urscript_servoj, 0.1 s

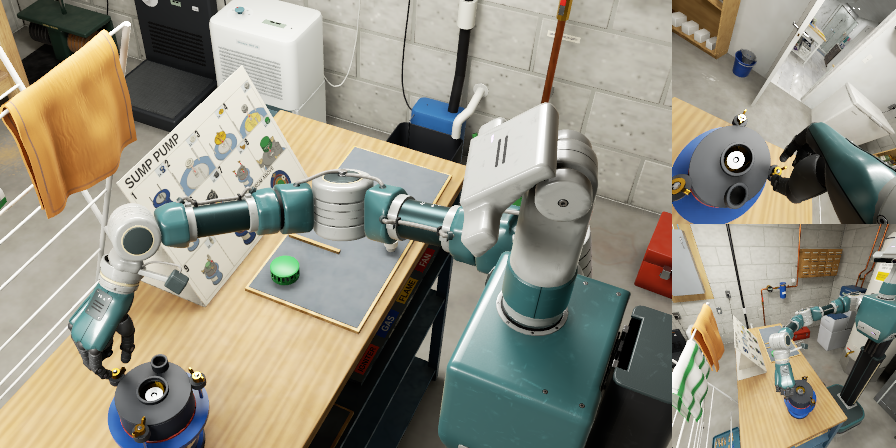R joints 77 9 -71 60 91 -67 -36, 628 126 185, -1 -1 -100, 17 99 -1, 10, tips 15 29 125, 15 65 125, 7 43 74, -10 40 66, -22 39 60. Torso joints 758. Base. Camera -15 620 1194, 33 -64 -70, -89 -45 -1
servoj([1.3404, 0.1536, -1.2369, 1.0390, 1.5828, -1.1715, -0.6242])
rq_move(228)
set_thumb([0.015, 0.029, 0.125])
set_index([0.015, 0.065, 0.125])
set_middle([0.007, 0.043, 0.074])
set_ring([-0.010, 0.040, 0.066])
set_little([-0.022, 0.039, 0.060])
set_torso([0.758])
set_base([0.000, 0.000, 0.0000])

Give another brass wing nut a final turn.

servoj([1.3410, 0.1357, -1.2286, 0.9966, 1.5940, -1.1775, -0.6750])
set_middle([0.006, 0.043, 0.074])
set_little([-0.021, 0.039, 0.059])
set_base([0.000, 0.000, -0.0002])
